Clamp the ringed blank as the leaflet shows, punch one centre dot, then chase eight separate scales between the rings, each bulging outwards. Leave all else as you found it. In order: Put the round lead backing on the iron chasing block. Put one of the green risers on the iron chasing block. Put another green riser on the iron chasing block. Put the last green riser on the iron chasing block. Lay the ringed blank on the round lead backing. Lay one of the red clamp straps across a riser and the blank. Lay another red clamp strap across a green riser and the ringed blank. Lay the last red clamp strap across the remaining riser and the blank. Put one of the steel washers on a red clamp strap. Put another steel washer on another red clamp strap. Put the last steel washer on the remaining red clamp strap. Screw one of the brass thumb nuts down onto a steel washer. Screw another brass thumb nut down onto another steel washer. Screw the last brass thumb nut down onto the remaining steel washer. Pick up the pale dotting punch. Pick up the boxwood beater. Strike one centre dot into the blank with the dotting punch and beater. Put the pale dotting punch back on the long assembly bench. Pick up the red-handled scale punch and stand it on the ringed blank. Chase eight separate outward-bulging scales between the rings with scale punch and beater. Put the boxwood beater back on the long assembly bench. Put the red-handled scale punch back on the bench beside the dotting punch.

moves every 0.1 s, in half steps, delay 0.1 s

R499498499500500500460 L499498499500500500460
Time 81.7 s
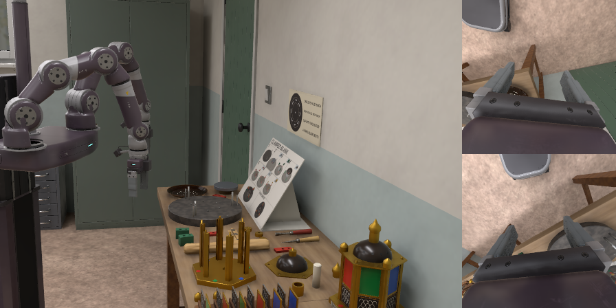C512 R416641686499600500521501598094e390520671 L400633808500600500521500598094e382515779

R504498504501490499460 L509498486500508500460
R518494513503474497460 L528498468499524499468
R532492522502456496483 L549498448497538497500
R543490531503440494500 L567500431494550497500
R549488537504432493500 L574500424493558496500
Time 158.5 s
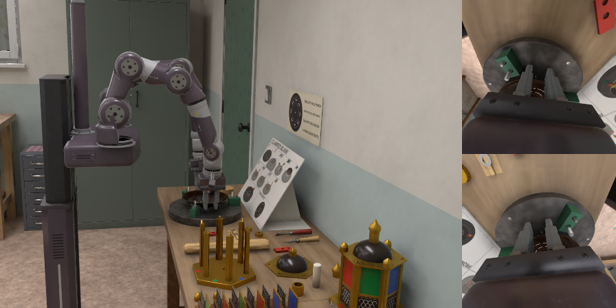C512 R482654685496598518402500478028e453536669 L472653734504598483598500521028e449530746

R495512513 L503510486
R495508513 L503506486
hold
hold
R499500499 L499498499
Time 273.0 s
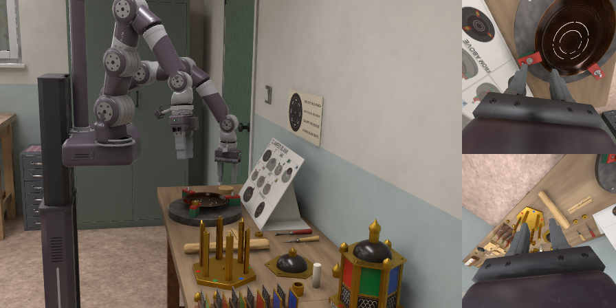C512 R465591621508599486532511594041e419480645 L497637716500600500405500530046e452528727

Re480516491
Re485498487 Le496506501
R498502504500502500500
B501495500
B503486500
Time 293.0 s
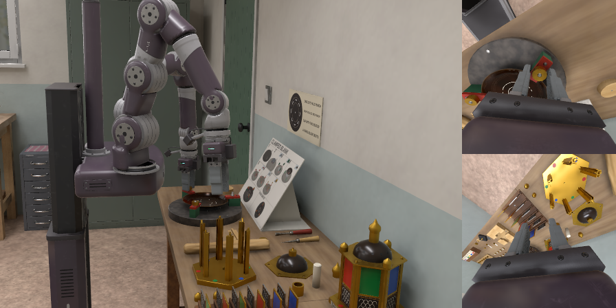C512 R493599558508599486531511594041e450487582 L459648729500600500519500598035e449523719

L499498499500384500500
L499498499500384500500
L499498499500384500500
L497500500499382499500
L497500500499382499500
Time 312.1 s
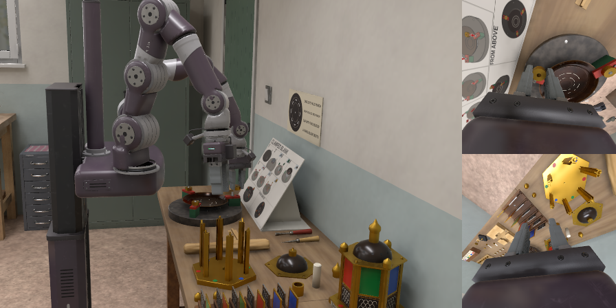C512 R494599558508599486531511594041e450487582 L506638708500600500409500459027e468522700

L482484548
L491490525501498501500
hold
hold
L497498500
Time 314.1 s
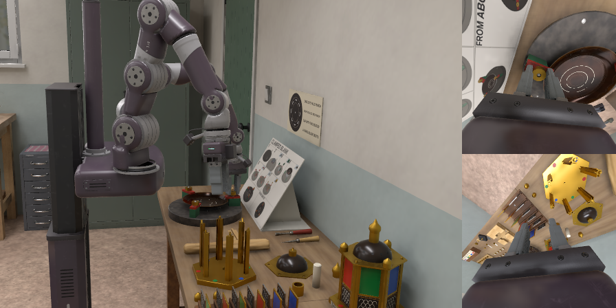C512 R493599558508599486531511594041e450487582 L504648714500600500410500457027e472530703

L497502500500592500500
L499502499500610500500
L499502499500610500500
L496502498500610500500
L496502498500612500500
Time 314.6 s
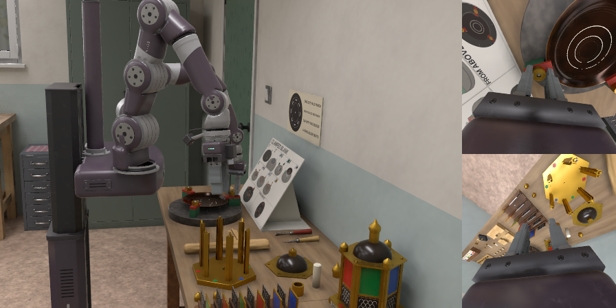C512 R493599558508599486531511594041e450487582 L504648714500600500407500537027e472530703

L496502498500612500500
L496502498500612503500
L496502498501612501500
L496502498500610500500
L496502498500610500500
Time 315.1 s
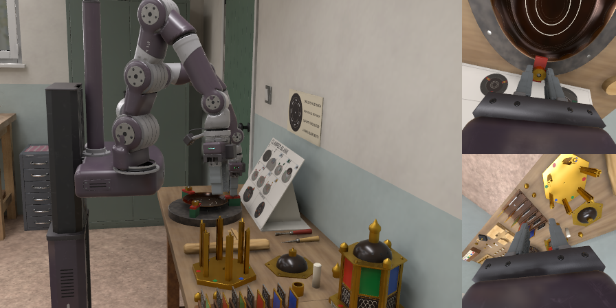C512 R494599558508599486531511594041e450487582 L504648715500600500485500599027e472530703

L496502498501610501500
L494502500501610501500
L494502500501610501500
L494502500501612501500
L494502500501612501500
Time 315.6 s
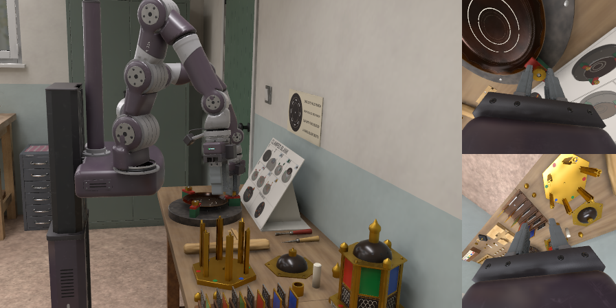C512 R494599558508599486531511594041e450487582 L504648715500600500583500556027e472530704

L494502500500610500500
L494502500499612501500
L494502500501612501500
L496502501501612501500
L496502501501612501500
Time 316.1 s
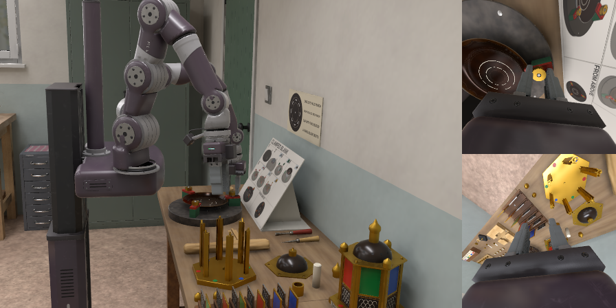C512 R494599558508599486531511594041e450487582 L504648715501600500595499468027e472530704

L496502501501604501500
L496502501501566501500
L496502501500526503500
hold
hold
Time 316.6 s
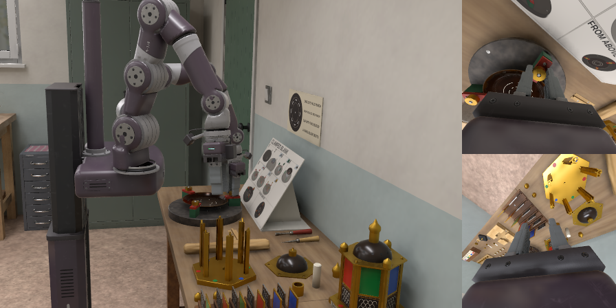C512 R494599558508599486531511594041e450487582 L504648715500600500560500420027e472530704

L499498501500500500500
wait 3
L496500501500498500510
L496502501500490500509
L496500501500452500500
L497498500500410500500
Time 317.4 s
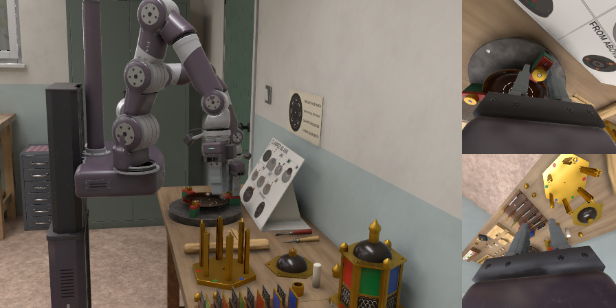C512 R494599558508599486531511594041e450487582 L504648715500600500566500425036e472530704

L496498498500388500500
L497498497500382500500
L499498499501380499500
L499498499500382500500
L499498499500382500500
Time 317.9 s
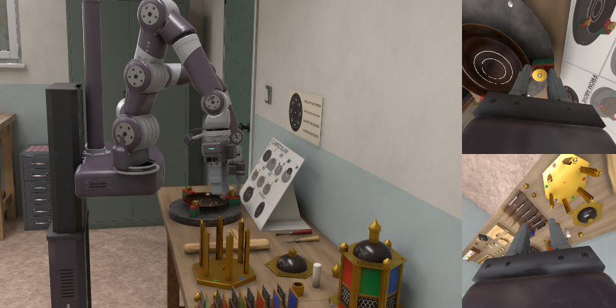C512 R494599558508599486531511594041e450487582 L503648715500600500598500518036e472530704

L500498500500380500500
L499498501500380500500
L497500500500380500500
L497500500500382500500
L499498499499382499500
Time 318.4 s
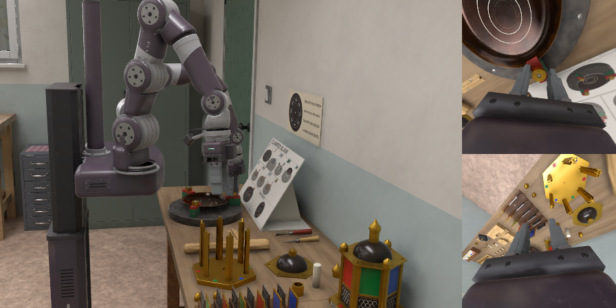C512 R494599558508599486531511594041e450487582 L503648714499600500527500596036e472530704

L500498500500382497500
L497498500500382500500
L497498500500382500500
L499498501500384500500
L499498499500382500500
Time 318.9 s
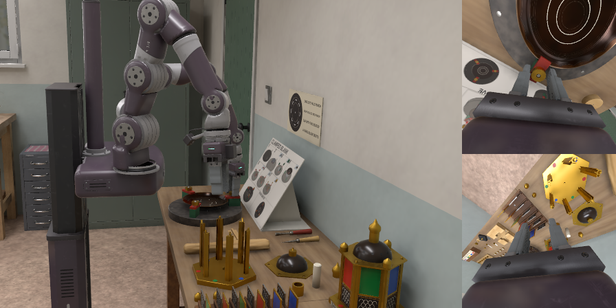C512 R494599558508599486531511594041e450487582 L503648715500600500426500568036e472530704

L499498499499382499500
L497498500500380497500
L499498501501380499500
L500498500500382500500
L499498499500382500500
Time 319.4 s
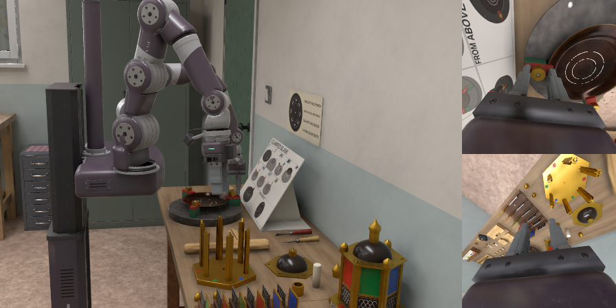C512 R493599558508599486531511594041e450487582 L504648715500600500406500465036e472530704

L497498500500382500500
L497498500500390497464
L499498501500432497500
L497498500500484500500
L497498500500546500500
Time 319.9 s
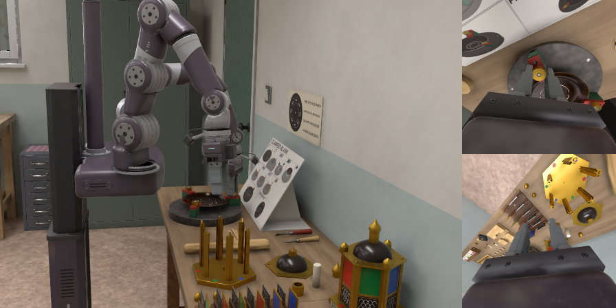C512 R494599558508599486531511594041e450487582 L504648715501600500464500407027e472530704

L497498500500592500500
L497498500501612501500
L497498500501618501500
L496498498500620500500
L496498498499618501500
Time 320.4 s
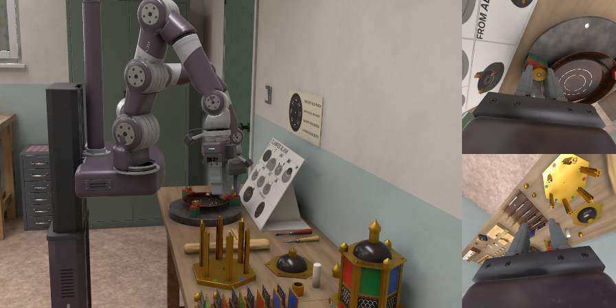C512 R494599558508599486531511594041e450487582 L504648715500600500405500469027e472530704

L496500498500618503500
L496500498501620501500
L496500498500620500500
L496500498499618501500
L496500498500618503500
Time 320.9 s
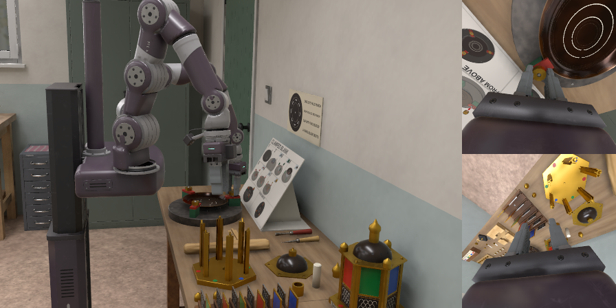C512 R494599558508599486531511594041e450487582 L504648715501600500430500571027e472530704

L497500500501618501500
L497498500501618501500
L497498500501620501500
L497500500501620501500
L497500500501618501500
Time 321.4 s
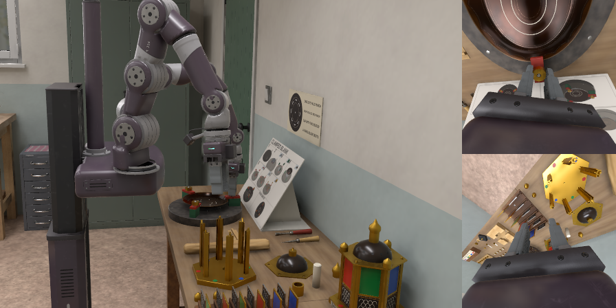C512 R494599559508599485531511594041e450487582 L504648715500600500532500595025e472530704

L497500500500618500500
L497500500500620500500
L497500500500618500500
L496500498500618500500
L496500498500618500500
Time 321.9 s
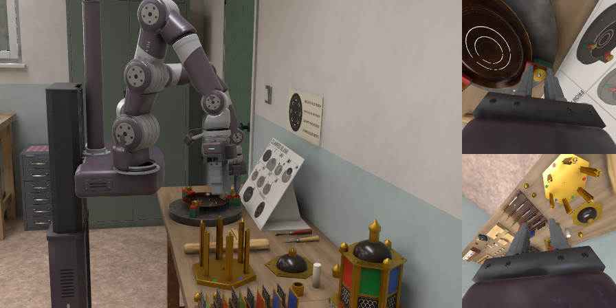C512 R494599558508599486531511594041e450487582 L504648715500600500599500515025e472530704

L496500498500618500500
L496500498500618500500
L496500498500610500500
L496500498500570500500
L496498498500526500500
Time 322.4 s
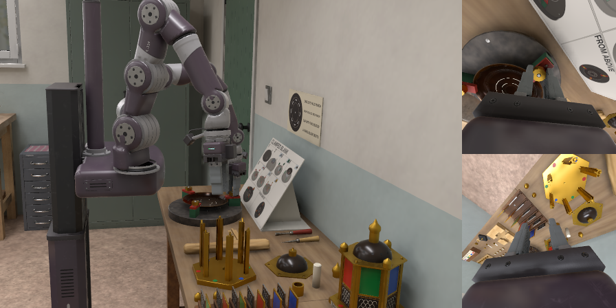C512 R494599558508599486531511594041e450487582 L504648715500600500563500423025e473530704

hold
hold
L496498498500498500510
L496498498500490500500
L497498500501450499500
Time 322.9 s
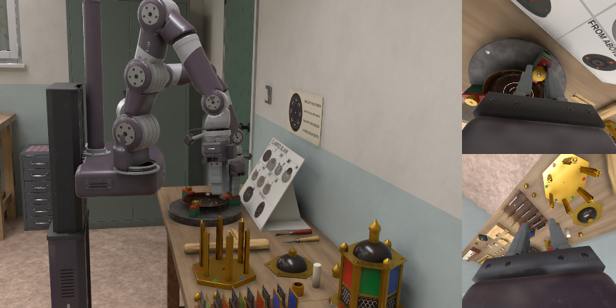C512 R494599558508599486531511594041e450487582 L503648714500600500560500420035e472530704

L499498501501408499500
L500498500500386500500
L500498500500380500500
L497500500500382500500
L497498500500382500500
